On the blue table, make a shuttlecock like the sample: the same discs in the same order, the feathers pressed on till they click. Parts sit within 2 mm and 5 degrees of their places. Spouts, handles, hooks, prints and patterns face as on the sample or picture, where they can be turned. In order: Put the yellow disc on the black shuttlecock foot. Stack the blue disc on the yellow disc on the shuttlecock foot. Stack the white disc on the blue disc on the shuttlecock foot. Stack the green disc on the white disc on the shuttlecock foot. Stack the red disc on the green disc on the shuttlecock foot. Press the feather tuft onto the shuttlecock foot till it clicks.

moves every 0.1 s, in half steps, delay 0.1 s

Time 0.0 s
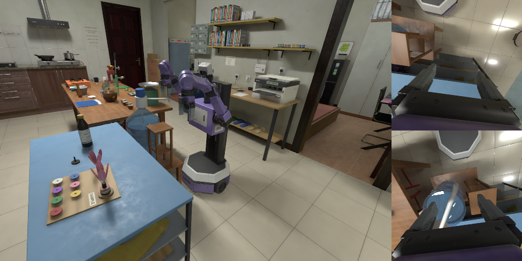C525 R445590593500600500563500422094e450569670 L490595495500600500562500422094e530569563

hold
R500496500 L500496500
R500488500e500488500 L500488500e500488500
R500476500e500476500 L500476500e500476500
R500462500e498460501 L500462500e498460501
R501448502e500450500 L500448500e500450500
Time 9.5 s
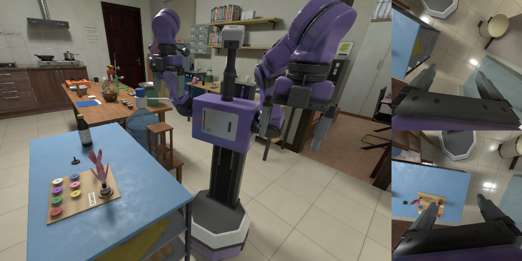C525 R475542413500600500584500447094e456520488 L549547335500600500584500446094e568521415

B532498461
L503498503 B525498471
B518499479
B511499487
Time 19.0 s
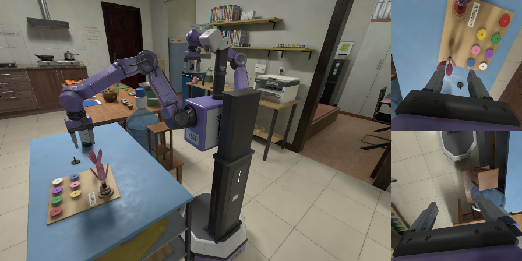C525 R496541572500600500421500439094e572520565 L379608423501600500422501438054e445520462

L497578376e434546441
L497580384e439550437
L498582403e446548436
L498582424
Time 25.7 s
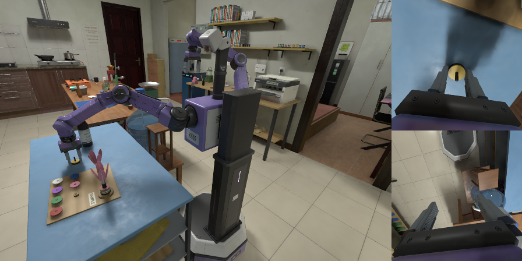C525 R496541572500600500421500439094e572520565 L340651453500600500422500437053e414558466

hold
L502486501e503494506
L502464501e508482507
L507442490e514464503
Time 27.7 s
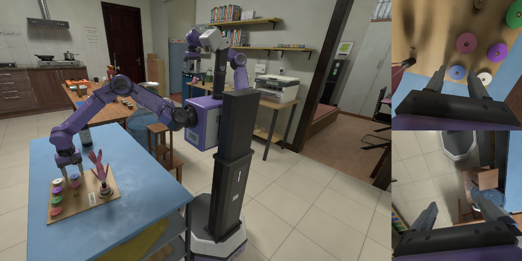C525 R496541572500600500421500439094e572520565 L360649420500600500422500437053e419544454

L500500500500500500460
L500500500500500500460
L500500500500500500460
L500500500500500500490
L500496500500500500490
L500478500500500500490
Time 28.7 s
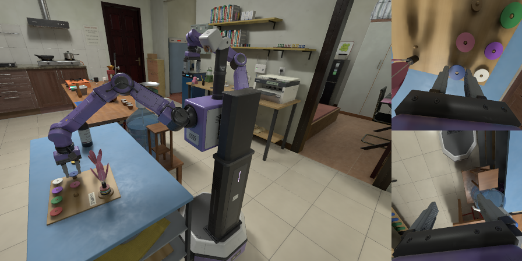C525 R496541572500600500421500439094e572520565 L359644420500600500422500438037e420542454

L447452590500514500500
L437474607500516500500
L434484614500518500500
L435490612500516500500
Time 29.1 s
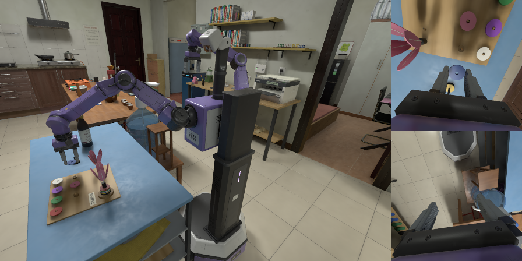C525 R496541572500600500421500439094e572520565 L352635432500600500418500443037e421541460

L439494604500516500500
L450504584502512501500
L464510562502510501500
L477512538
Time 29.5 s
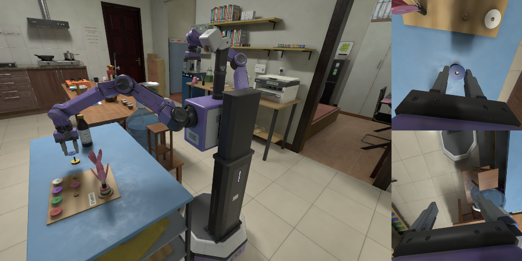C525 R496541572500600500421500439094e572520565 L343634448500600499413500450037e419547464

hold
hold
hold
hold
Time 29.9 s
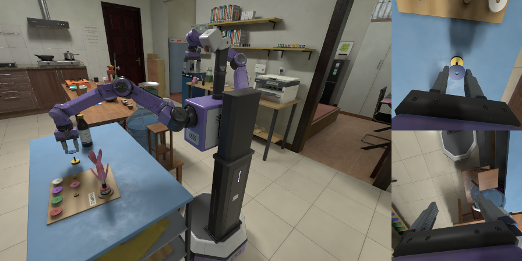C525 R496541572500600500421500439094e572520565 L340635453500600500412500452037e417550465

L500516500e496512507
L499534502
L499550502
L499556502
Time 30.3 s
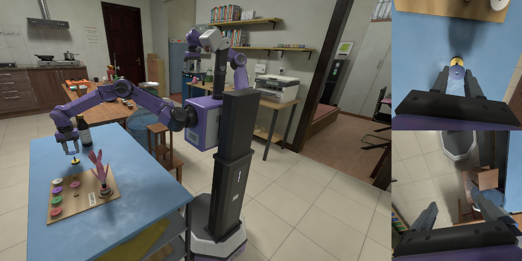C525 R496541572500600500421500439094e572520565 L340638453500600500412500452037e417551466

L500556500
L500552500
L500544500
L498550499
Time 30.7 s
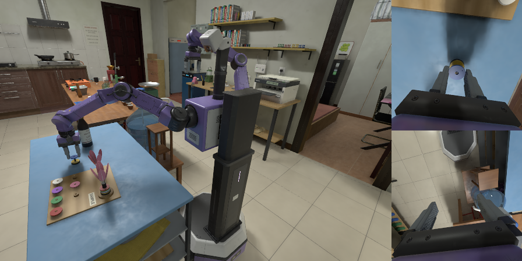C525 R497541572500600500421500439094e572520565 L340645453500600500412500452037e415555466

hold
hold
L504502500
hold
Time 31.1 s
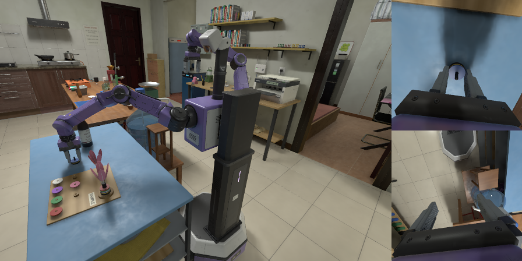C525 R496541572500600500421500439094e572520565 L340650453500600500412500452037e414558466

hold
hold
L500500500
hold
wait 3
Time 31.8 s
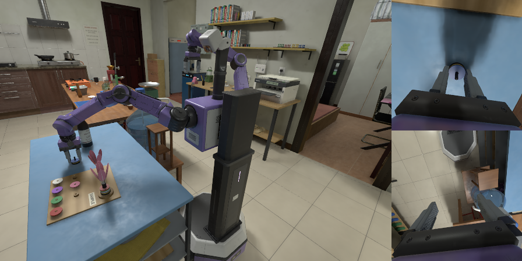C525 R496541572500600500421500439094e572520565 L340650453500600500412500452037e414558466

hold
hold
hold
L500500500500500500516
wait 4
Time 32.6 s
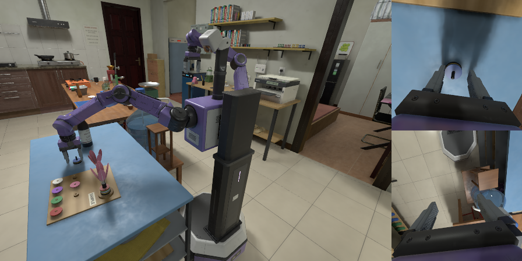C525 R496541572500600500421500439094e572520565 L340650453500600500412500452053e414558466

L500486500
L500464500
L502442483
L506428455
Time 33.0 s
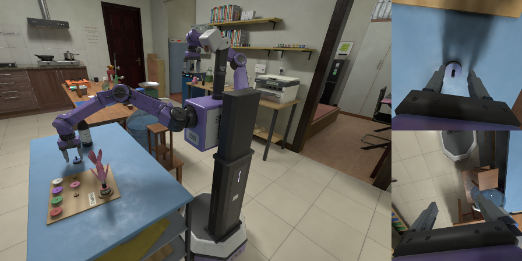C525 R496541572500600500421500439094e572520565 L340647453500600500412500452053e414557466

L513438421
L517462389
L522486367
L523500358e497496435
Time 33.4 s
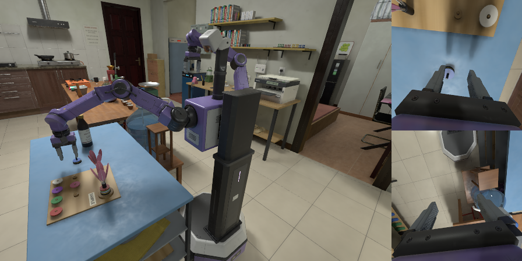C525 R496541572500600500421500439094e572520565 L341638441500600500412500452053e416550461

L523506358e494506435
L522510364
L518524387
L514540416
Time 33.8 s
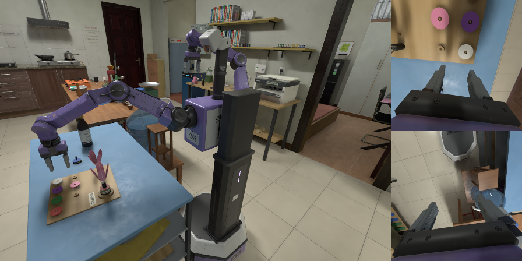C525 R496541572500600500421500439094e572520565 L345639419500600501412500452053e416550450

L508552447
L504554472
L501542489
hold
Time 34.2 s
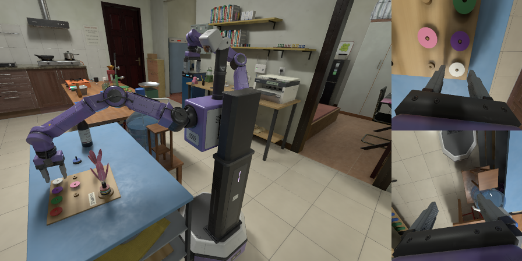C525 R496541572500600500421500439094e572520565 L346646411500600500412500452053e414555444

hold
hold
hold
L500500500500500500460
L500500500500500500460
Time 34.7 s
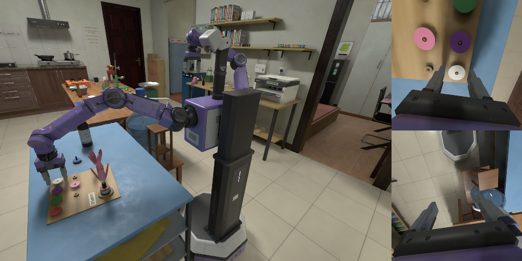C525 R496541572500600500421500439094e572520565 L346649411500600500412500452053e414556444

L500500500500500500460
L502500501500500500490
L502494501500500500490
L500474500500500500490
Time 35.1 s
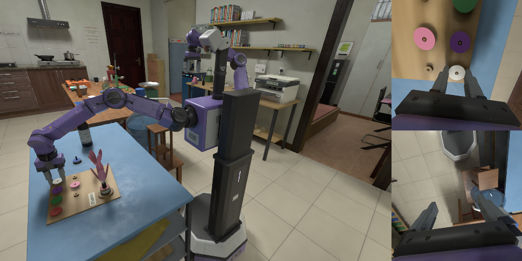C525 R496541572500600500421500439094e572520565 L346649411500600500412500452037e414556443

L500450504
L496428528
L493422555
L487434591
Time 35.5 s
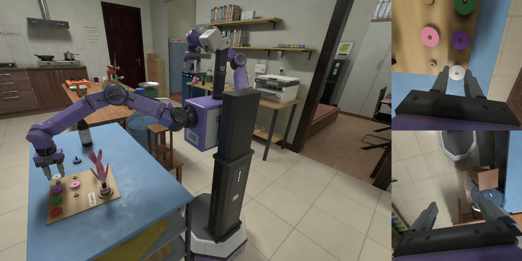C525 R496541572500600500421500439094e572520565 L346641412500600500412500452037e415553444

L484456618e509476567
L481474635
L478484641
L479492639
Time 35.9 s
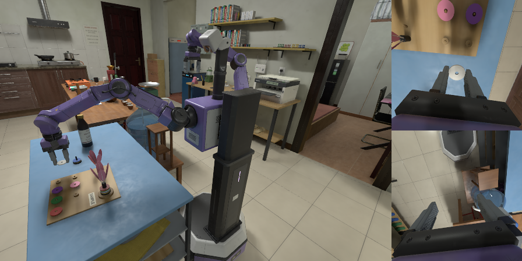C525 R496541572500600500421500439094e572520565 L343634430500600500412500452037e417548453

L482496629
L486504606
L490512577
L494512545
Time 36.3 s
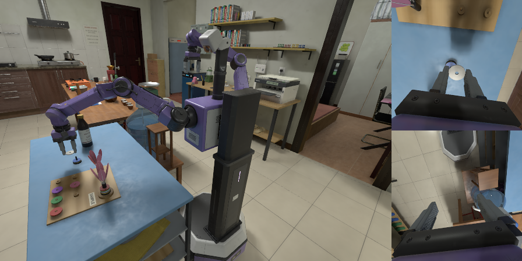C525 R496541572500600500421500439094e572520565 L340634449500600500412500452037e418549463

hold
hold
hold
hold
L505516503
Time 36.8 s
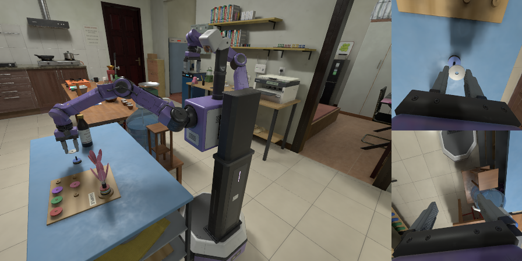C525 R496541572500600500421500439094e572520565 L340635453500600500412500452037e417550465

L511530506
L513546505e496514516
L512552504
L506552501
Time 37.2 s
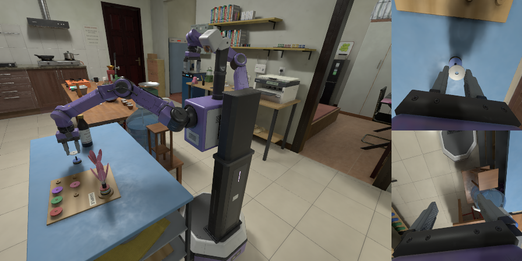C525 R496541572500600500421500439094e572520565 L341639454500600500412500452037e417551466

L504550502
L502542501
L500532500
L500520500
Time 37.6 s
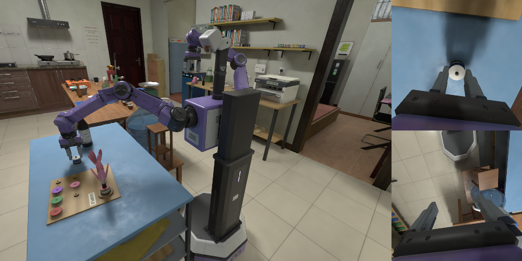C525 R496541572500600500421500439094e572520565 L342646454500600500412500452037e416554467

hold
hold
hold
hold
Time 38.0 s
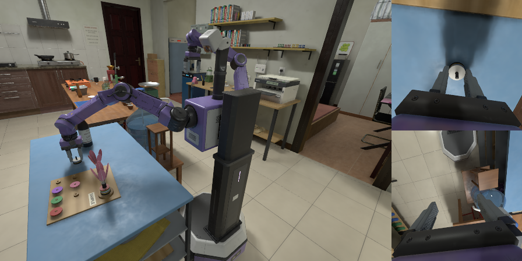C525 R496541572500600500421500439094e572520565 L342649454500600500412500452037e415555467

L500502500500500500516
hold
hold
hold
L500486500
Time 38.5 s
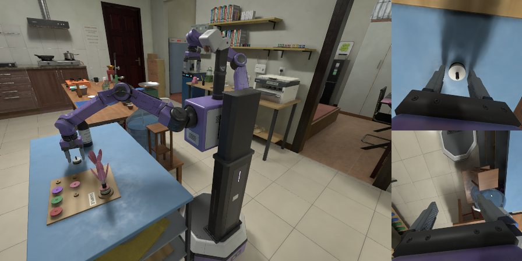C525 R496541572500600500421500439094e572520565 L342649454500600500412500452053e415556467

L500464500
L505442487
L513428464
L523434433
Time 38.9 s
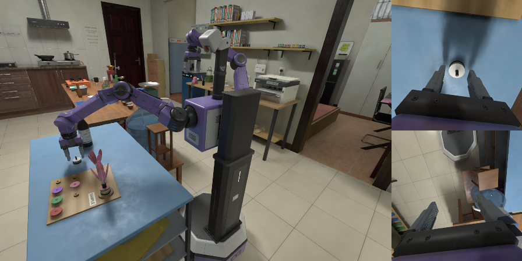C525 R496541572500600500421500439094e572520565 L341645454500600500412500452053e416553467

L533456402
L541482379e511468454
L543498366e507478449
L545504363
